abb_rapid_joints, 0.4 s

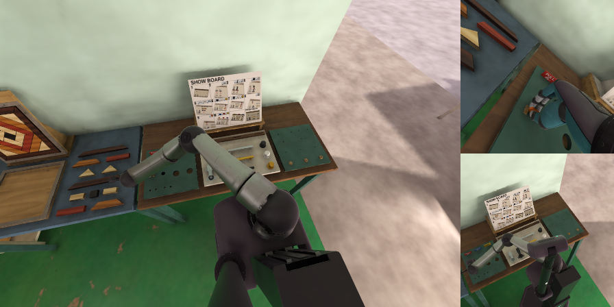R joints -35 92 57 62 65 -69 -69, 444 522 908, 0 0 -100, 100 0 0, 0, tips 16 37 124, 24 52 125, 7 51 125, -10 40 61, -21 40 55. Torso joints 883. Base. Head -12 60. Camera 8 144 1751, 49 -10 -87, -20 -98 0
MoveAbsJ [-35.1,91.6,57.1,62.1,64.9,-69.0,-68.6], vmax, fine, tool0;
g_MoveTo 0.1;
Set_thumb [15.8,36.5,123.9];
Set_index [24.4,52.2,125.1];
Set_middle [7.1,51.1,125.4];
Set_ring [-9.7,40.2,61.1];
Set_little [-21.3,40.0,55.0];
Set_torso [882.9];
Set_base [0.0,0.0,0.0];
Set_head [-11.5,60.1];

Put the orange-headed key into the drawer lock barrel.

MoveAbsJ [-30.8,84.5,59.2,70.0,67.8,-72.2,-69.3], vmax, fine, tool0;
g_MoveTo 0.0;
Set_thumb [17.3,51.9,118.2];
Set_index [22.2,44.7,122.1];
Set_middle [5.7,42.1,121.1];
Set_ring [-9.7,41.1,56.6];
Set_little [-21.5,41.3,51.8];
